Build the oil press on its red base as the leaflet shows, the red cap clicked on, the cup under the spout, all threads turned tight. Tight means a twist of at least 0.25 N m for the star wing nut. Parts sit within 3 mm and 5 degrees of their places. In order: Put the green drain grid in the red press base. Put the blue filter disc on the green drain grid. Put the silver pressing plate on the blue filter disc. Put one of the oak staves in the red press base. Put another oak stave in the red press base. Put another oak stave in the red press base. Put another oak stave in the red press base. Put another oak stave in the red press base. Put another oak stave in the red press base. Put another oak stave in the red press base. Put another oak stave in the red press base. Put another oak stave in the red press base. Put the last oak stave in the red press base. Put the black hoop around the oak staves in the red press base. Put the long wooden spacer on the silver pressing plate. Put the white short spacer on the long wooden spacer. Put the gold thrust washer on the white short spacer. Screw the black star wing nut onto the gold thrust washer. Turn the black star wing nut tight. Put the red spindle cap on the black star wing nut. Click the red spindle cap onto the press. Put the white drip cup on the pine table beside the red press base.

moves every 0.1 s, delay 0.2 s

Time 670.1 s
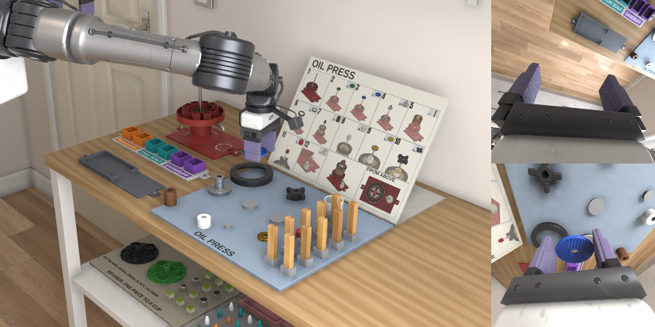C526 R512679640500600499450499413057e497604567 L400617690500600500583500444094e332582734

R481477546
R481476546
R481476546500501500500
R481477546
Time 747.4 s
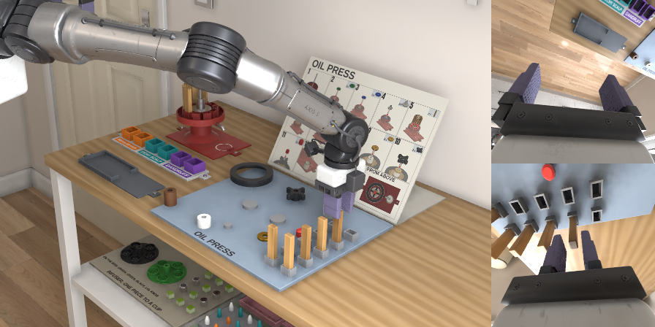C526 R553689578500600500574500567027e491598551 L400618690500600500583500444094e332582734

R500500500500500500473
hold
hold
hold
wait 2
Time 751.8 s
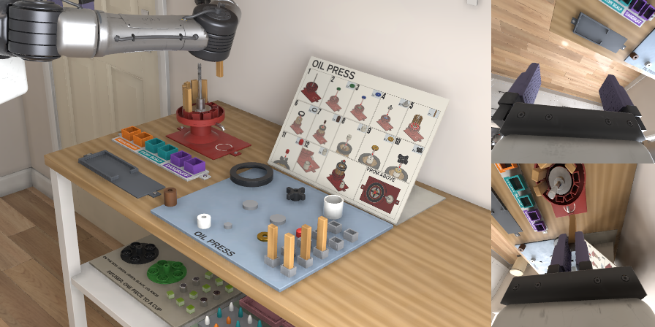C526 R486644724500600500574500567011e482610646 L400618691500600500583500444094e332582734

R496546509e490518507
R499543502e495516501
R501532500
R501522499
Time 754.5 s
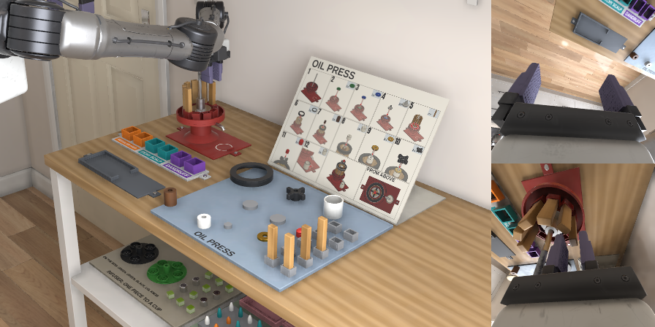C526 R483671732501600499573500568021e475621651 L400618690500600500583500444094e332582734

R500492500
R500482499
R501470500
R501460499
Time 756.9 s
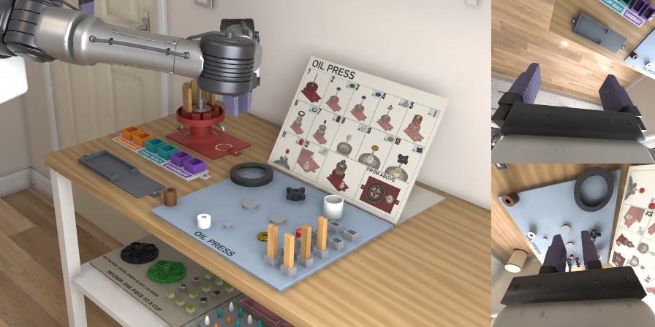C526 R502662641500600500573500568027e495602561 L400618690500600500583500444094e332582734

R511512449
R511512449e482475467
R511511449e482478472
R511511449500501500500e481479473
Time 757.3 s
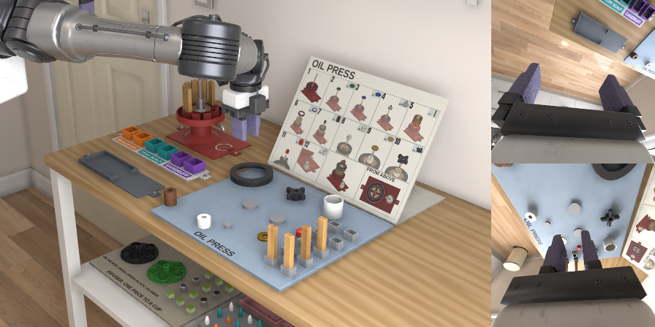C526 R507667619500600500573500568027e488590546 L400618690500600500583500444094e332582734

R511512449e482478478
R511512449e484481483
R511512449500500500500e484485483
R511511449e485487485
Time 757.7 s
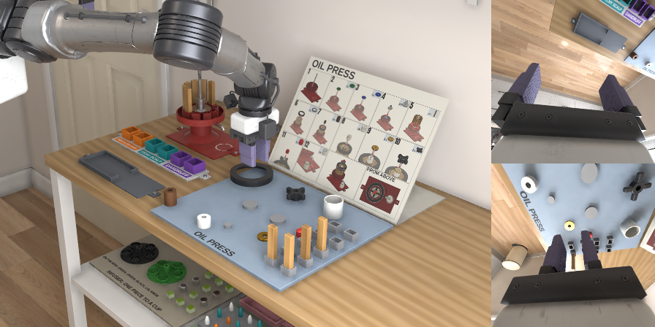C526 R512672597500600500574500567027e480581536 L400618690500600500583500444094e332582734

R511511449
R511512450
R510512454
R508512461
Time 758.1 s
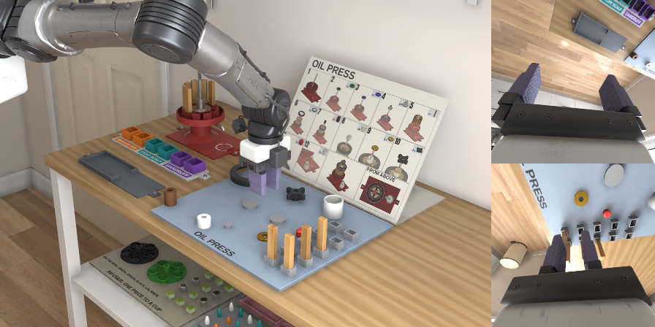C526 R517677575500600500574500568027e475577530 L400618690500600500583500444094e332582734

R505513474
R503513487
R501508496
hold
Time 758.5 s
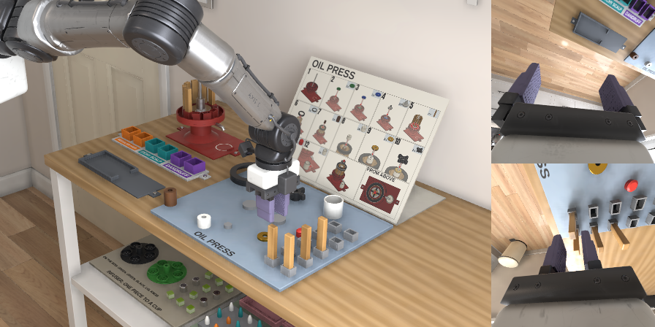C526 R519683563500600500574500568027e474577529 L400618690500600500583500444094e332582734

R500500500
hold
R500501501
R500506501
R500512500
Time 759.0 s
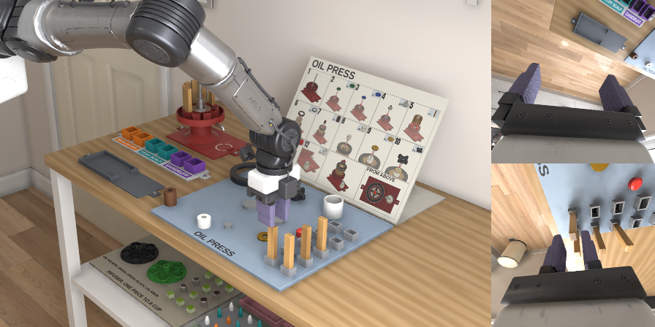C526 R519684562500600500574500568027e474577529 L400618690500600500583500444094e332582734

R500514500500501500500
R499512500
R500507500
hold
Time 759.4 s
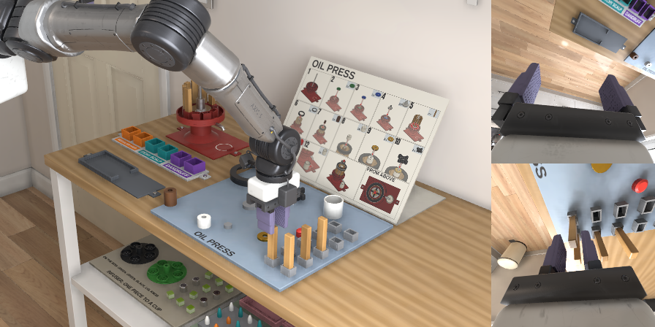C526 R519689562500600500574500567027e476580531 L400618691500600500583500444094e332582734

hold
R500500500500500500473
hold
hold
hold
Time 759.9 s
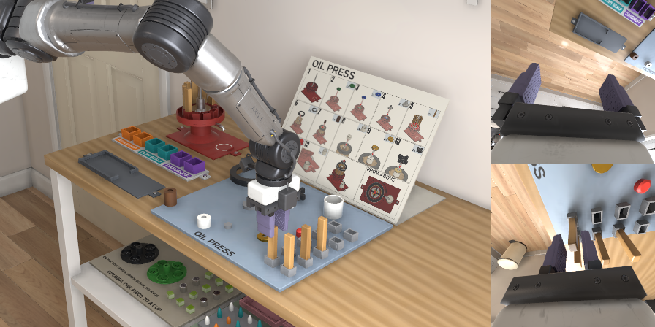C526 R519690562500600500574500567027e477580532 L400618690500600500583500444094e332582734

hold
hold
hold
hold
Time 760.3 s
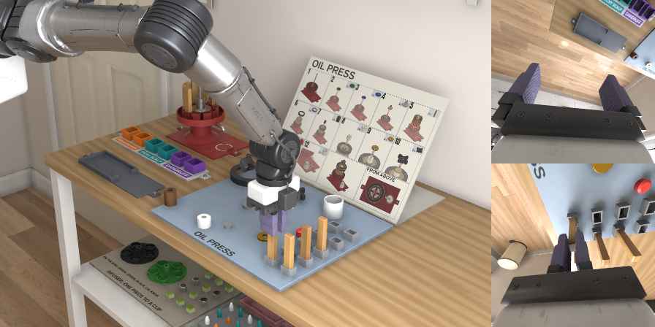C526 R519690562500600500574500567011e477580532 L400618690500600500583500444094e332582734

R500492500
R499483502
R498472507500502500500
R497467516500504500500
R494472530500505500500
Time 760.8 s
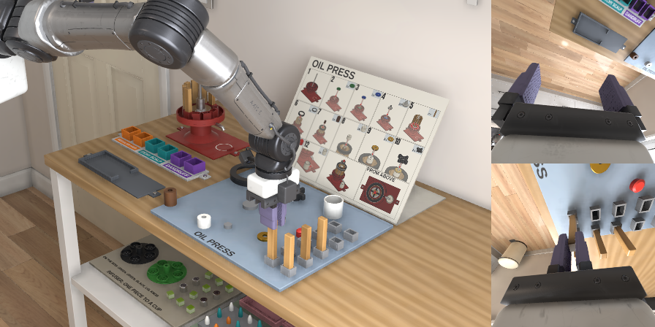C526 R519683564500600500575500566011e474577530 L400618690500600500583500444094e332582734

R491481544500505500500e504501504
R490486551500505500500e509509507
R490487552500505501500e512509510
R489487551500505501500e515511514
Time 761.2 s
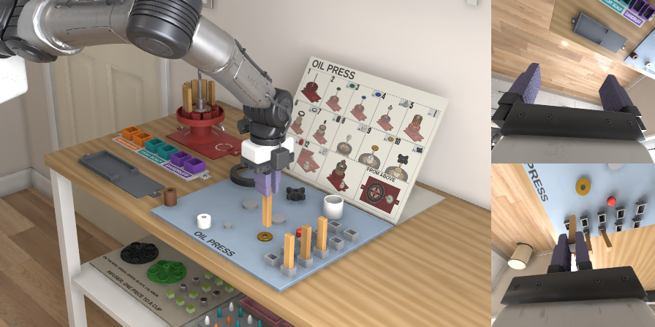C526 R515673581501600500580500560011e475576531 L400618691500600500583500444094e332582734

R489487551500505500500e515513514
R490487551501505500500e516517516
R490487551501505500500
R490487551500505500500
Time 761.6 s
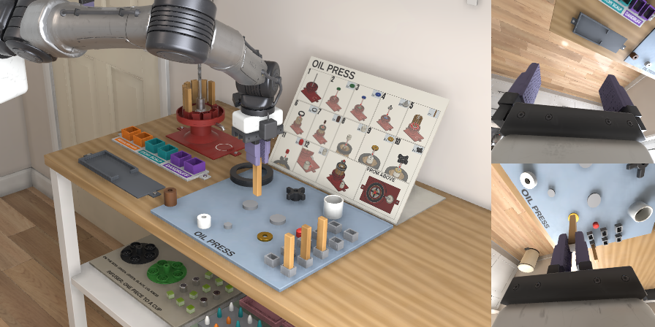C526 R511667603500600500584500554011e481582537 L400618690500600500583501444094e332582734

R489487551500505500500
R489487551500505500500
R490487551500505500500
R490487551500505500500
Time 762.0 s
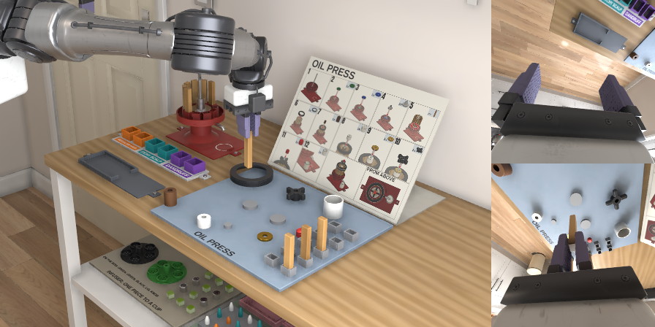C526 R506661625500600500588500547011e490592548 L400618690500600500583500444094e332582734

R490487551501505500500
R490488551501505500500
R490487551500505500500
R489487551500505500500e509519550
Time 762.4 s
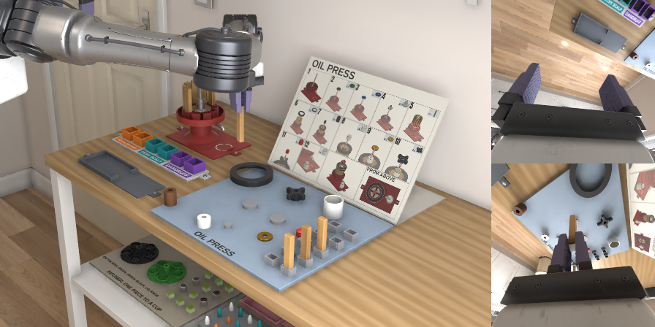C526 R502655647500600500592500540011e496604566 L400618690500600500583500444094e332582734

R489487551500505500500e506515551
R490487551500505500500e503513554
R490488551500505500500e500510553
R490488551500505499500
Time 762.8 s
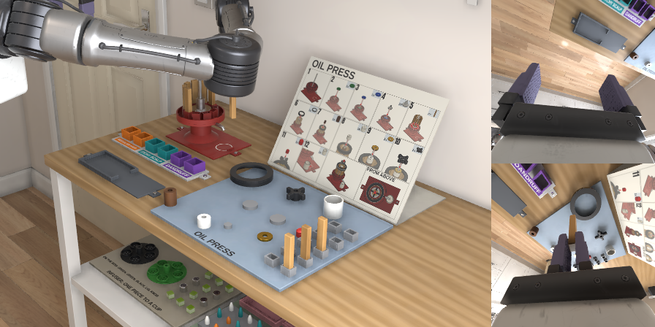C526 R497649670500600500594500533011e499612588 L400618690500600500583500444094e332582734

R489489551501505500500
R489492552501505500500
R489493552500505500500
R489495552500505499500
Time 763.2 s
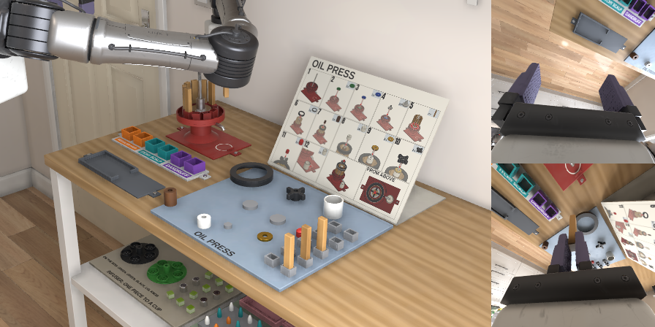C526 R492645692500600500597500525011e497614612 L400618690500600500583500444094e332582734

R489497552501506499500
R489500552501506500500
R490505550500505500500
R493521537500504499500
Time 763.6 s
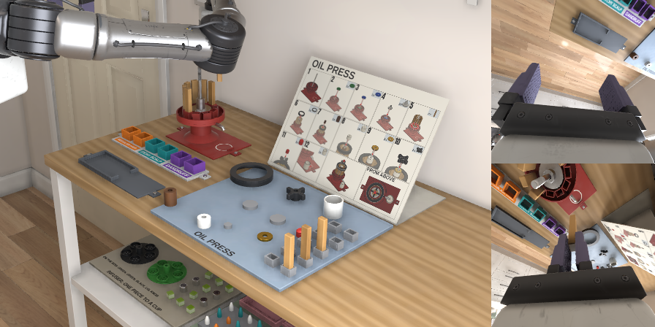C526 R488643715500600500599500517011e488614635 L400618690500600500583500444094e332582734

R496538523501504499500
R499546509501503500500e492517505
R500543502
R501532499
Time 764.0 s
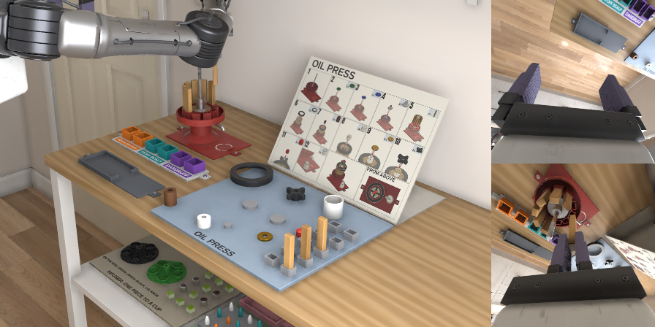C526 R485657726500600500599500511011e481618645 L400618690500600500583501444094e332582734

R500522499
R500511500
hold
hold
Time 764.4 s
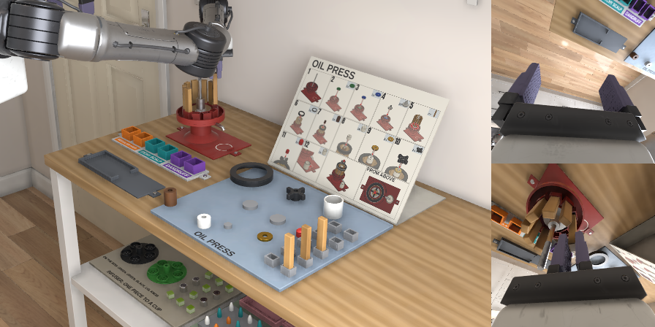C526 R485667726500600500599499511011e480622645 L400618690500600500583500444094e332582734

hold
R501500499
R501501499
R500503499501500501500
R500505500
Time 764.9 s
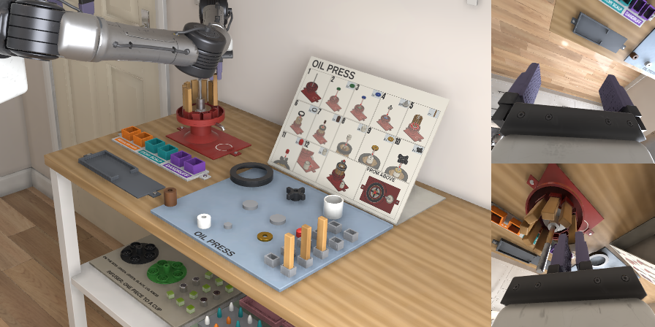C526 R485667726501600500599499511011e480622644 L400618690500600500583500444094e332582734

R500505500
R500505500
R500505500
R500506500
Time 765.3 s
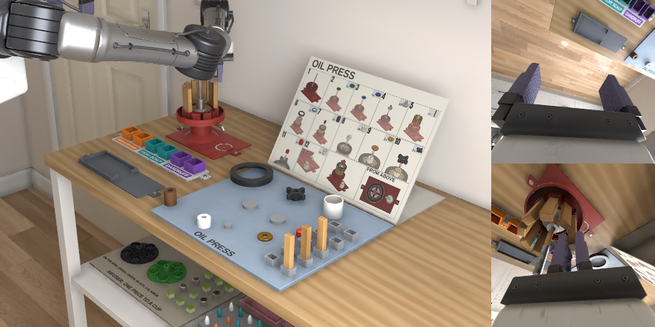C526 R485669726500600501599500511011e480624644 L400618690500600500583500444094e332582734

hold
R500502500
hold
hold
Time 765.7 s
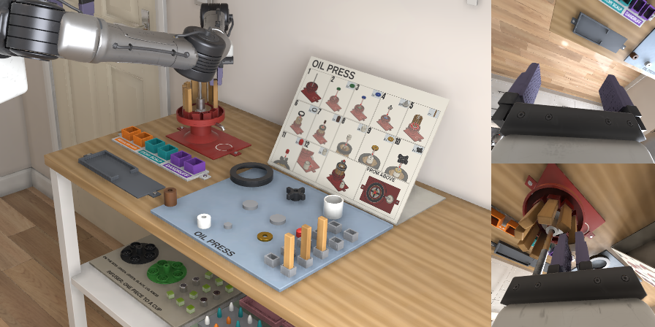C526 R485671726500600501599500511011e480624644 L400618691500600500583500444094e332582734

hold
R500500500500500500510
hold
hold
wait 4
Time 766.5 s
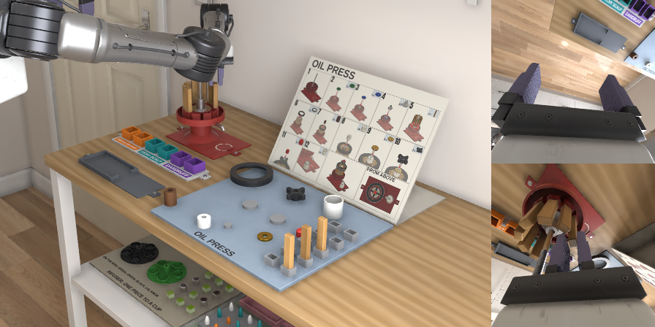C526 R485671726500600501599500511021e480624644 L400618690500600500583500444094e332582734

hold
R500492500
R501484498500499500506
R505480487500497500500
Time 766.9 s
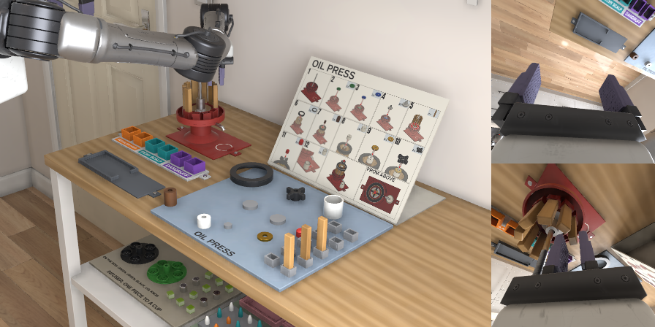C526 R485671726500600501599500511021e480624644 L400618690500600500583500444094e332582734

R510482474500495500500
R515492461499495500500
R517502454499495500500
R518506451500495500500e522499451
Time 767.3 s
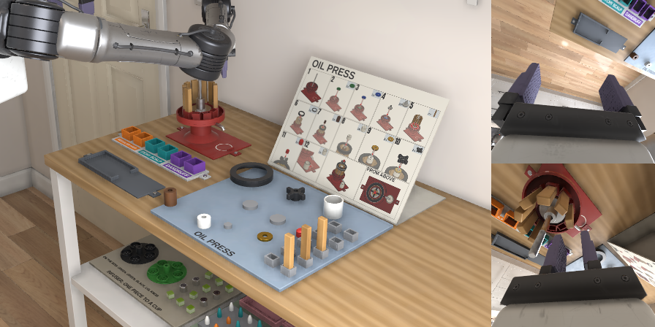C526 R488663718500600501599500517027e487622634 L400618691500600500583500444094e332582734

R519506450500494500500
R519506450500494500500
R519506451500495500500
R519506451499495500500
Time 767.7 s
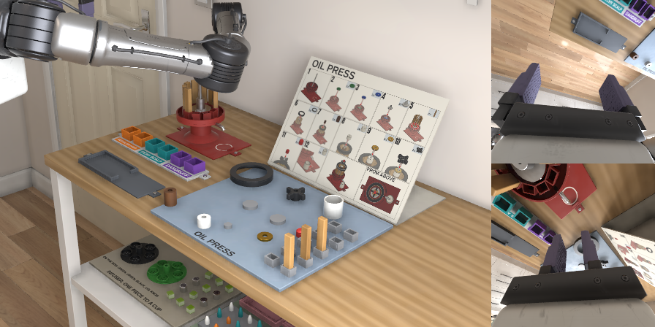C526 R496665697500600501597499525027e495622612 L400618690500600500583500444094e332582734

R519505451499495500500
R518505451500495501500
R518506451500494501500
R519506451500494500500
